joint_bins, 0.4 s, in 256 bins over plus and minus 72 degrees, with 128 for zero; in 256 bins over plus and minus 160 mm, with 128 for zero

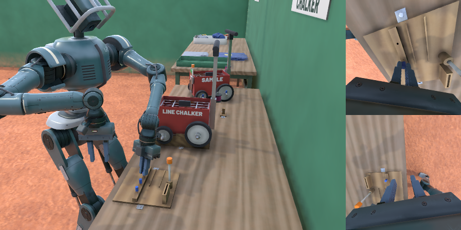R joints 77 68 -79 112 -100 91 104, 426 -330 942, 6 -6 -100, -87 -50 -2, 38. L joints 80 -12 -113 53 -77 57 143, 467 -141 795, -3 -21 -98, 99 -16 0, 11. Torso joints 399. Base. Camera 1085 -942 1459, -48 79 -38, 86 52 0

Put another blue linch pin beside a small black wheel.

128 128 128 128 128 128 128 88 135 130 131 135 130 131 132 0 128 128 128 128
